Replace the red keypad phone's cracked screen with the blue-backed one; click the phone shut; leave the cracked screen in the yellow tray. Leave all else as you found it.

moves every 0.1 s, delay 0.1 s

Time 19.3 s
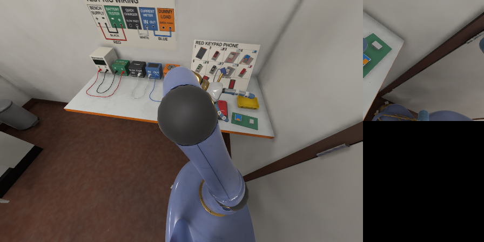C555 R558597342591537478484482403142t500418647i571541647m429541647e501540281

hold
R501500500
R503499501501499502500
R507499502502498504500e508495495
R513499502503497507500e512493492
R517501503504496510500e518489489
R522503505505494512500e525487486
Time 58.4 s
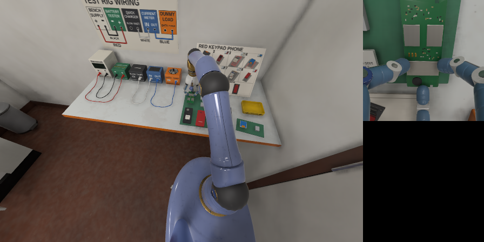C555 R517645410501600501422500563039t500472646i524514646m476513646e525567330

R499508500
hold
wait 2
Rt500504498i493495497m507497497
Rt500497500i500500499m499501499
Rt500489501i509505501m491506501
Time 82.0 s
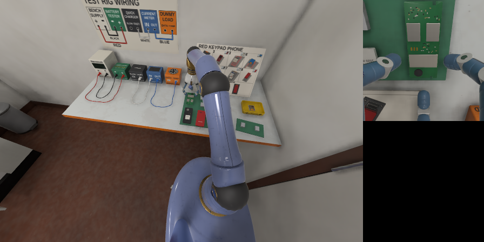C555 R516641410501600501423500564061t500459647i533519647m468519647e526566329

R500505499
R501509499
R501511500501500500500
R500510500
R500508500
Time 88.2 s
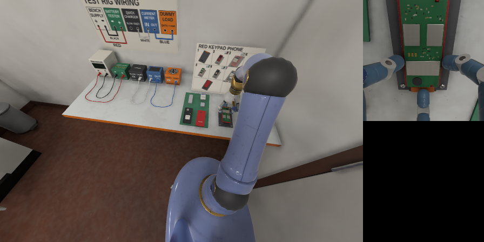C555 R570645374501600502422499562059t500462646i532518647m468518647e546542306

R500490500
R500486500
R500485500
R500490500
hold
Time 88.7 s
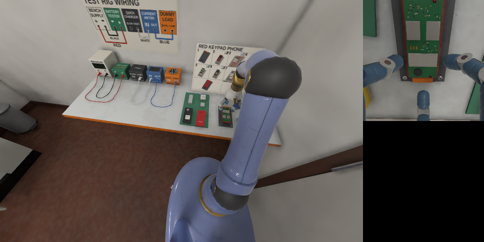C555 R570639374501600502422499562059t500463646i533519647m468519647e546541304

hold
hold
R495495500501500499500t500494500i505503500m495503500
R488491500503500499500t500492500i506504500m493504500
R477490499507499499500
R468491499511500498500i503502500m497502500
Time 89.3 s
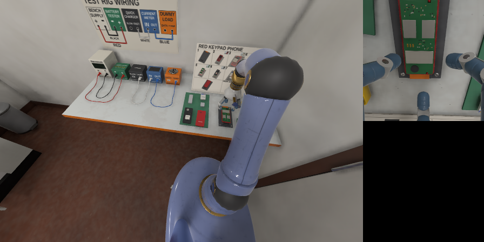C555 R567637374502600505422498562070t500457646i537521647m463521647e543538299

R460493498514500499500
R455495498515500500500
R453498499512500502500
R451500499507500503500
R451504500500500503500
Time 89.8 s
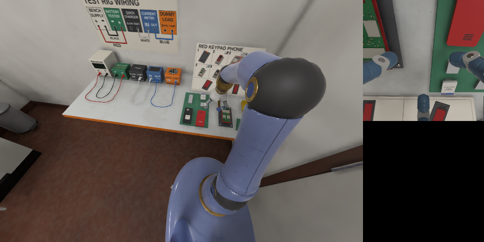C555 R544634375502596528422484560074t500455646i539522647m461522647e537533286

R451506501492500503500
R454509502487500502500
R458511502484500501500
R464512502485500499500
R469513502488500499500
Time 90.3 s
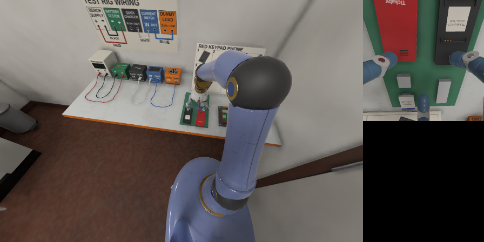C555 R519639375499600510422493563074t500455646i539522647m461522647e530539299

R479512501493500499500
R489511500496500500500
R495506500
hold
hold
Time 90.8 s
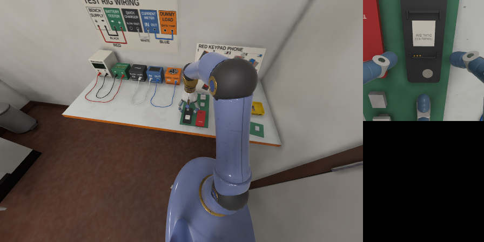C555 R511644375501600499422501563074t500455646i539522647m461522647e526543305

hold
R501505500501500500500
R501509499502500499500e495501500
R501511500
R500510500
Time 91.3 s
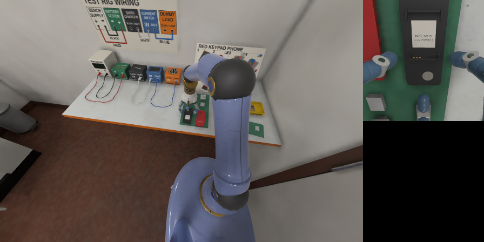C555 R511647375501600501422500563074t500455646i539522647m461522647e525543306

R501508500
R500505500t500503500i498499500m502499500
R500502500t500508500i493496500m507496500
Rt500501500i498499500m502499500
Rt500505499i491495499m508495499
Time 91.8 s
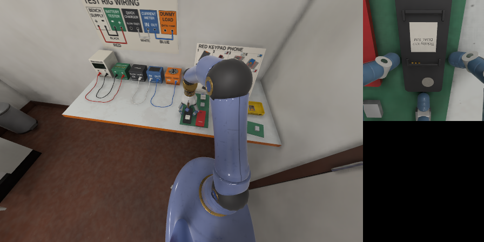C555 R511649375501600501422500563066t500460646i537521647m465520647e525544307

Rt500511497i483490496m514492496
Rt500516496i479488494m519489494
hold
Rt500514497i483489495
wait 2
R500498500
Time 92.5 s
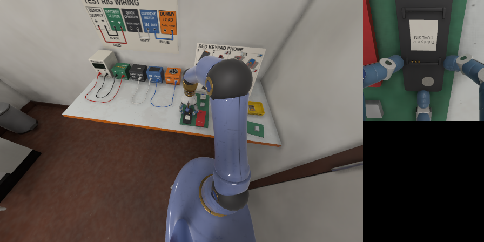C555 R511649375501600501422500563054t500464646i531518646m472516645e525544307

R500495500
R500491500
R500489500t500514496i484487494
R500490500
R500492500
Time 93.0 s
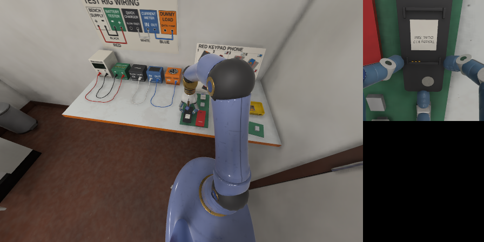C555 R511645375501600501422500563054t500464646i531518646m472516645e525542305

hold
hold
R500500500
hold
R501498500
R505493500501500501500
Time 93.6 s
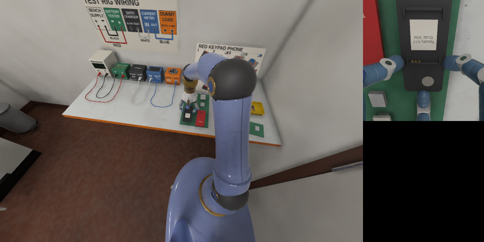C555 R511644375501600501422500563054t500464646i531518646m472516645e526542304

R511486499504500501500i484486494
R522481499508500502500
R534478499512500502500
R543478498515500501500
R548480498516500500500
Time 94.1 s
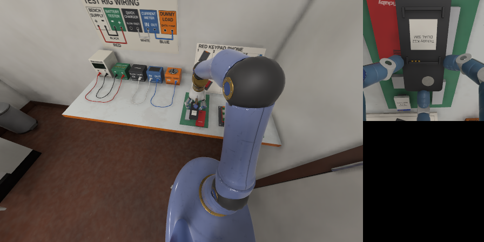C555 R525634375499598519422487562054t500464646i531518646m472516645e533535291

R551485499511500498500
R553491500505500497500
R553500501496500497500
R553506501489500497500
R549513503484501499500i484486493m512493496
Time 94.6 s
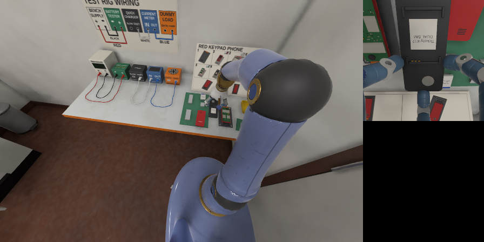C555 R554631375502598521422489561053t500464646i531518646m472516645e540534289

R543517503483501500500
R535519502486500501500
R526519501490500501500
R515516500494500501500
R506513500
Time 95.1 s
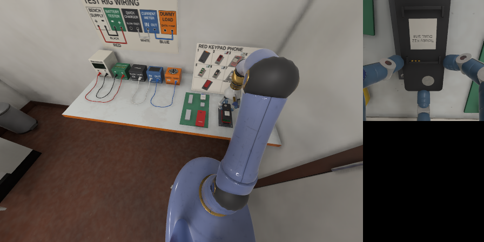C555 R570641375500600499422501562053t500464646i531518646m473516645e546543306

R501507500
hold
hold
Ri484485493m511493497
R500500500
R500503500499501499500
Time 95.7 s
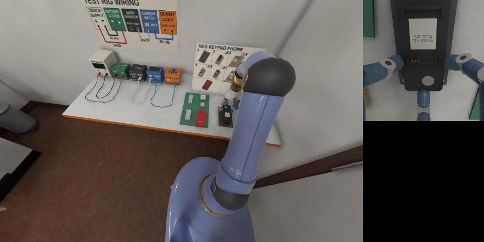C555 R571643375500600499422501562053t500464646i531517646m473516645e546543307

R500506500499502499500
R500506500
R500505500
R500504500
R500503500
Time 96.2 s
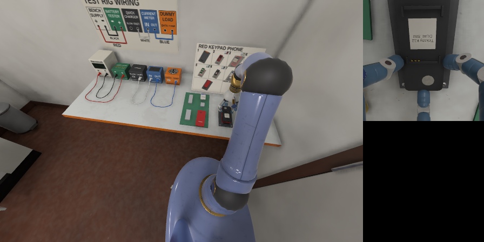C555 R571645375501600498423502564053t500464646i532517646m473516646e546544309

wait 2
Rt500507498i492492497m505496499
Rt500499500i499500500m501500500
Ri501500500m499501500
Rt500499500i501501500m499501500
Rt500499500i501501500m498501500
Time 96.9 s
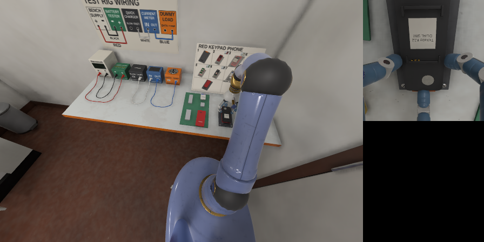C555 R571646375501600498423502564057t500461646i533518647m472517646e546544309

R500499500t500498500i502501500m497501500
R500495500t500493500i506503500m489506501
R500492500i505503500m489506501
R500492500502499500500t500497500m493504501
R500493498504499500500t500503500i497499500m503498500
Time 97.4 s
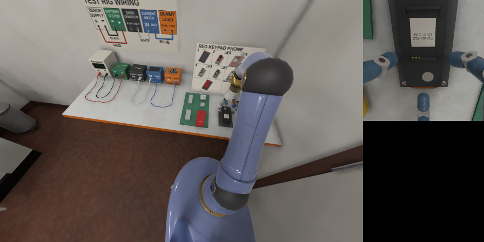C555 R571643375501600499423502563073t500455646i538522647m461522647e546543307

R499494491t500509500i491495500m510494500
R497496483t500512500i489494500m510494500
R497498481t500511500i489494500m510494500
R497500482t500511500i491495500m506497500
R498503487500500500500t500503499i495497498m506497498
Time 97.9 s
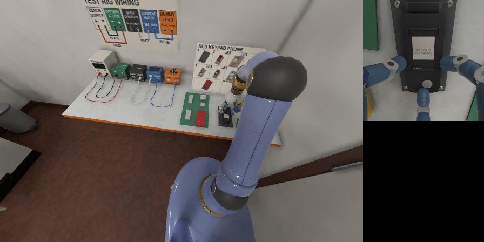C555 R569642368501600502422500563044t500470646i526515647m474515647e545539300

R499505494t500501500i499499500m502499500
R500506498t500500501i499500500
R500506499t500506499i493496498m506496498
R500504500t500501500i499500500m501499500
R500504500t500503499i498499499m502499499
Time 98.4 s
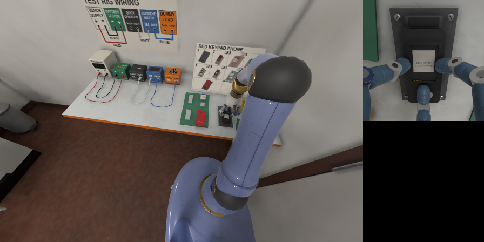C555 R569644366501600502422500563033t500474646i520511645m479512645e545539300

Rt500507498i493496498m507496498
R499503501t500512496i487492494m514492494
R499503501t500513495i486492493m515492493
Rt500508498i492496497m512494495
Rt500490504i513508506m494505503
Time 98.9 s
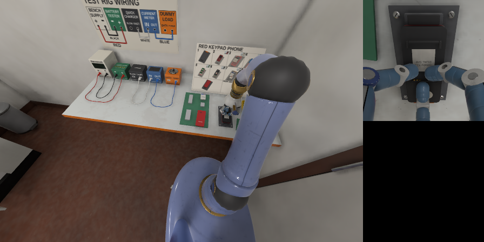C555 R569645366502600502422500563011t500486641i507504639m483509643e545539300

R499497498t500488505m492506504
R499493498m492506504
R500488502t500490502i510506502m490507503
R501485505t500487501i512507501m490506500
R501488507t500484500i515508500m488507499
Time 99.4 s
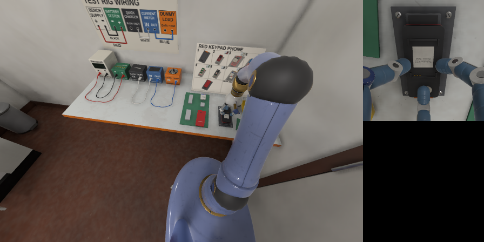C555 R569640367501600502422500563048t500468647i526515647m471517648e545538298

R501492508t500487500i513507500m490505499
R501496506
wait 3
Rt500499500m499501500
Rt500494501i505503501m495503501
Rt500484503i515509503m485509503
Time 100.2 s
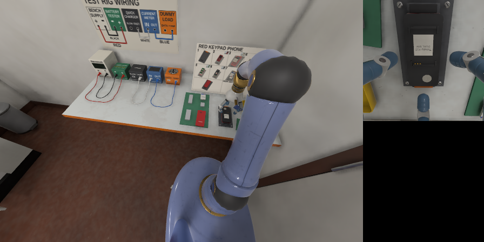C555 R570638369501600502422500563074t500455647i539523647m461522647e545538299

Rt500473501i525514501m475515501
Rt500470498i526515498m474515498
Rt500482498m482510497
Rt500489498
hold
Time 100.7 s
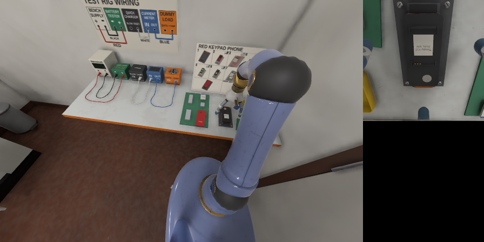C555 R570638369501600502422500563142t500421647i569540647m431540647e545538299

hold
R497495504501500500500t500506500i497499500m502499500
R492491509503500500500t500513500i492496500m507496500
R485490518508499499500i490494500m510494500
R479492526512499498500t500509500i490494500m509495500
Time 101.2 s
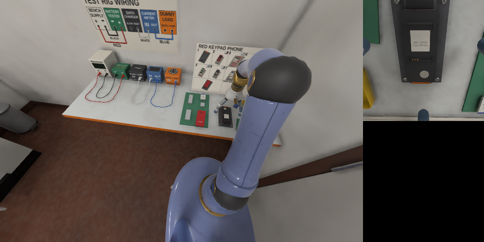C555 R567635372501600505422498563133t500427647i565538647m434538647e544538298

R473495532514499498500t500506500i490494500m509495500
R470499536513499499500t500505500i490494500m509495500
R468503539508499501500t500505500i490494500m509495500e488509517
R468506540501499502500t500506500i490494500m509495500
R469510540493499502500t500507500i490494500m509495500
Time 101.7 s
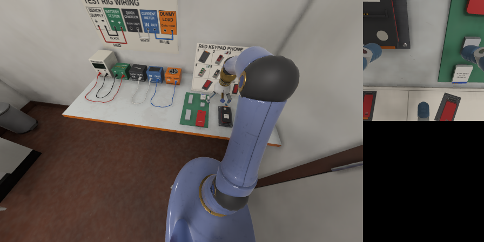C555 R552634391502597523421488560104t500437647i549528647m448530647e538542305

R472513538488499502500t500508500i490494499m509495500
R476515533487499501500t500508499i490494494m510494499
R480515526488500501500t500508499i490494490m510494495
R487515517492500500500t500508500i490494488m510494491
R493513509496500500500t500509499i496498494m511494487
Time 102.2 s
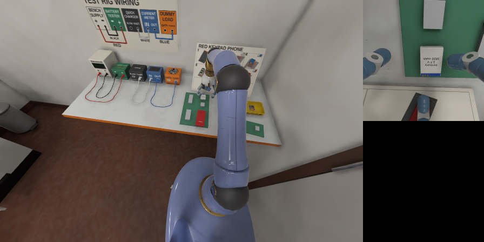C555 R539641408500600502421499561071t500449646i532518639m464521644e535562328

R497507503t500512493i497498495m504498494
Rt500512490m503498495
Rt500511488
Rt500507498i496498499m505497497
Rt500498502i500500501m501500499
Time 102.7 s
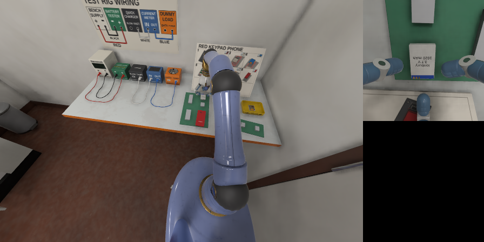C555 R538644409500600500421500561048t500467635i528516632m472516633e535565330

Rt500499499
R500502500t500501497i499499499m501499499
R501507501t500501498i501501500m499500500
R501511501500500499500t500501499
R501511501t500501498
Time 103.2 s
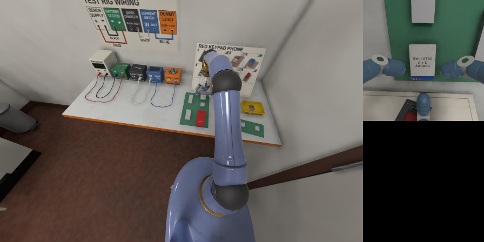C555 R538646409500600500421500561047t500467635i527515632m474515632e535565330

R500509500
R500507499
R500505500t500505500i495497500m505497500
R500502500t500510500i490494500m510495500
Rt500510500i489494500m510494500
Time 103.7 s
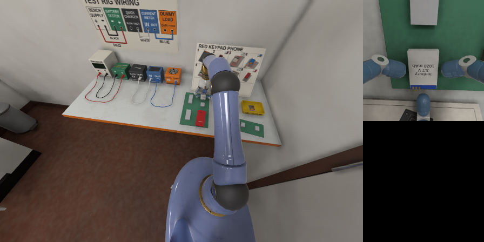C555 R538650410501600500421501561042t500471633i525515633m475514633e534566331

Rt500504500i496497500m506497500
Rt500502497i498496496m500500498
Rt500504496i495494494m502499497
Rt500506495i493493493m504498496
Rt500506497i493494496m503498498
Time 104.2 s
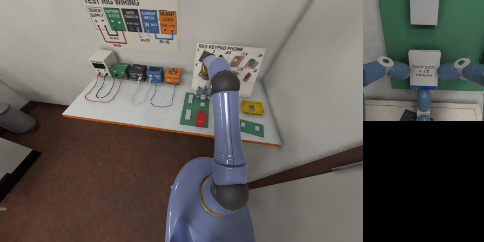C555 R538650409501600500421501561033t500474633i522514632m481511631e534566331

Ri494494497
R500498500t500504497i497495498m501500500
R500496500
R500493500
R500490500
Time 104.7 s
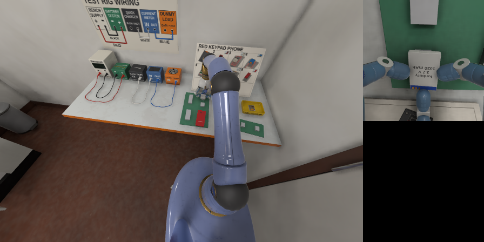C555 R538649409501600500421501561033t500473633i521514632m481511631e534566330

R500489500
R500491500
R500494500t500505498i497494498
hold
Rt500506497
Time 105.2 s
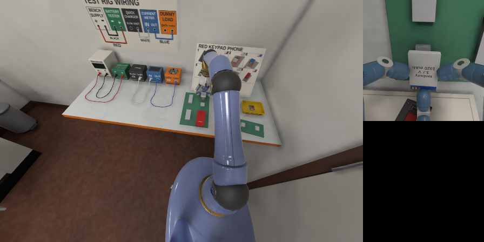C555 R538645410501600500421501561033t500473633i522513632m481511631e535565330

R500499500
Rm500499500
R502496498501500500500
R504491494502500500500i496493497
R508486488506500500500t500507496m503499498
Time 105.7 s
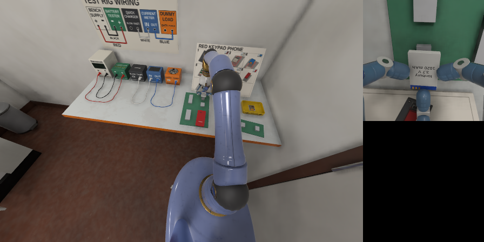C555 R539643408501600502421500561033t500473633i522513632m481510631e535562328

R514484479510500500500
R520484470513500500500m503499498
R524485464515500499500
R527488461512500498500
R528492459507500498500
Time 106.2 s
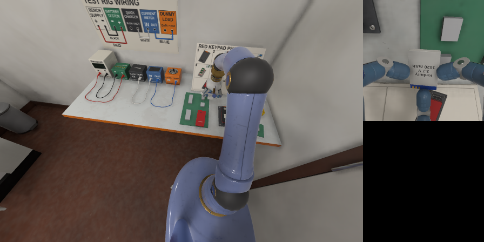C555 R550635394502597525421487559033t500474633i522513632m482510630e538541305

R529497459500500499500
R529501460493500499500
R528506462487500500500
R525510466484500502500
R521512472486501502500m501498499
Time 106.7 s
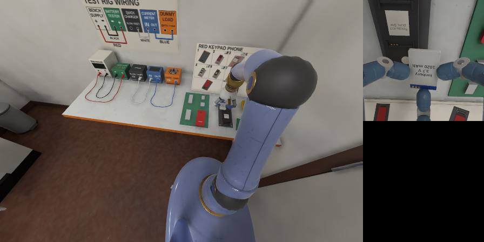C555 R565637372502599513420494560032t500474633i522513632m482510630e543536295

R516515480489501502500
R510515487493500501500
R505513494496500501500
R501509498498500500500t500506497i496494498m500499500
R500504500t500505497i497495498m499500500
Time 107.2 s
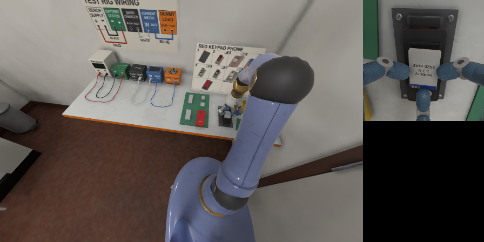C555 R569644366500600502421499561033t500474633i522513632m482510630e545538299

hold
Rt500506497m501501500
hold
R500501501
R500504502500499500500i496495498
R500506502
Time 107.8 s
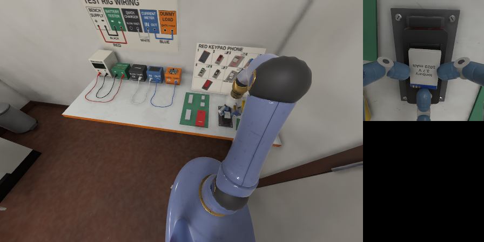C555 R569645366500600502421499561033t500474633i523513632m482511630e546539300

R500506501501499500500m501499499
R500505500i496494497
R500504500
Rt500506496
Ri495493497
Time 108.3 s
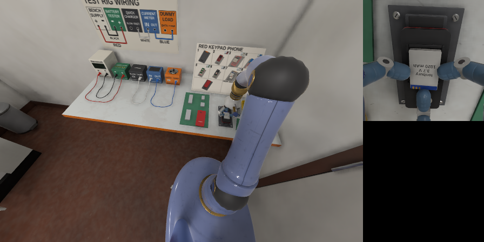C555 R569647366501600503420499560033t500474632i523513632m483510630e546539301

R500501500i494493497m502499499
hold
hold
Rt500503499i497496499m501499500
Rt500500501i499500500m500499500
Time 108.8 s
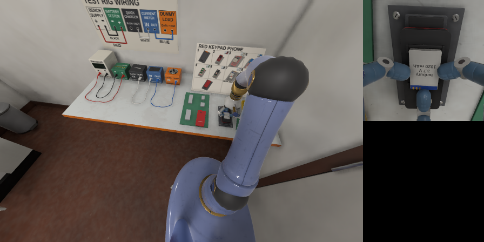C555 R569647366501600503420499560033t500474632i523513633m483510630e546539301

Rt500499500i501500500m499500500
Rt500498500i502501500m498501500
Rt500497499m497502500
R500498500t500497500i503501500m497502500
R500494500t500496500i505503501m494504501
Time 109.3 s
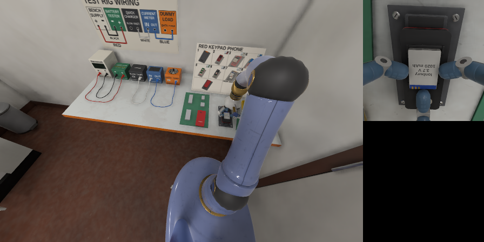C555 R569647366500600502420499560038t500471632i525515633m480511630e546539301

R500489500i503502501m494504502
R500486500i501501500m495503502
R500485500m497502501
R500490500m498501501
hold
